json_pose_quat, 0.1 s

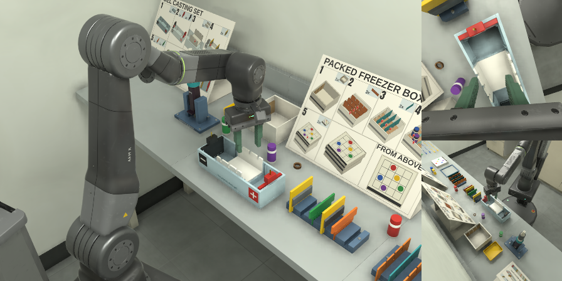R 503 -124 138, 0 0 -100, -81 59 0, 45. Camera -369 -595 906, 66 45 -60, 52 -85 -6
{"arm": {"position": [0.503, -0.124, 0.138], "rotation": [0.001, -0.451, 0.893, -0.001], "gripper": 0.045}}

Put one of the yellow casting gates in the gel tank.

{"arm": {"position": [0.500, -0.145, 0.140], "rotation": [0.000, -0.380, 0.925, -0.001], "gripper": 0.024}}
